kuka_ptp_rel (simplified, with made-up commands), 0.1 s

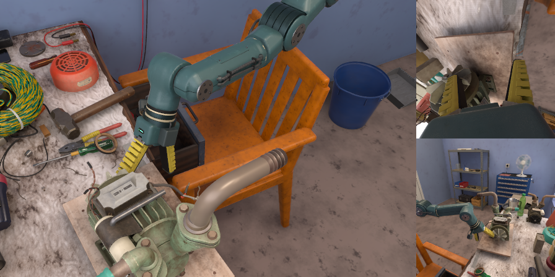R joints -21 33 25 41 7 -71 -84, 609 200 84, 40 28 -87, -87 -18 -46, 92. Torso joints 590. Camera 741 720 801, -31 -58 -75, -89 45 3

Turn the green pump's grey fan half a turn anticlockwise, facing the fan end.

PTP_REL {A1 0.00, A2 0.11, A3 -0.15, A4 -0.16, A5 0.01, A6 0.19, A7 -0.02}
GRIP(91.9)
